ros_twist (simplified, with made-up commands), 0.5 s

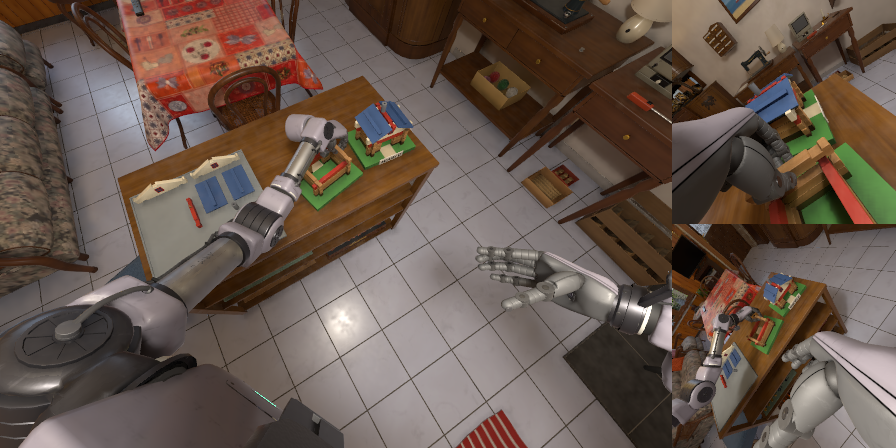R 399 -174 427, -50 80 -33, 77 24 -59, 96, tips 15 -12 123, 26 105 124, 5 106 125, -16 106 122, -40 102 103. L 708 303 125, 13 -4 -99, -93 33 -13, 8, tips 14 -34 124, 21 -57 125, 5 -57 125, -12 -43 55, -28 -40 51. Base. Head 30 69. Camera 209 28 838, 31 18 -93, 50 -87 0

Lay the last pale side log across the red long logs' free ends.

right_twist: {linear: {x: 0.000, y: 0.000, z: 0.000}, angular: {x: 0.00, y: 0.00, z: 0.00}}
right_gripper: {position: 0.096}
right_thumb: {thumb_x: 0.000, thumb_y: 0.000, thumb_z: 0.000}
right_index: {index_x: 0.000, index_y: 0.000, index_z: 0.000}
right_middle: {middle_x: 0.000, middle_y: 0.000, middle_z: 0.000}
right_ring: {ring_x: 0.000, ring_y: 0.000, ring_z: 0.000}
right_little: {little_x: 0.000, little_y: 0.000, little_z: 0.000}
left_twist: {linear: {x: 0.000, y: 0.000, z: -0.003}, angular: {x: 0.00, y: 0.00, z: 0.00}}
left_gripper: {position: 0.000}
left_thumb: {thumb_x: 0.000, thumb_y: 0.000, thumb_z: 0.000}
left_index: {index_x: 0.000, index_y: 0.000, index_z: 0.000}
left_middle: {middle_x: 0.000, middle_y: 0.000, middle_z: 0.000}
left_ring: {ring_x: 0.000, ring_y: 0.000, ring_z: 0.000}
left_little: {little_x: 0.000, little_y: 0.000, little_z: 0.000}
cmd_vel: {linear: {x: 0.000, y: 0.000}, angular: {z: 0.000}}
head: {pan: 0.00, tilt: 0.00}
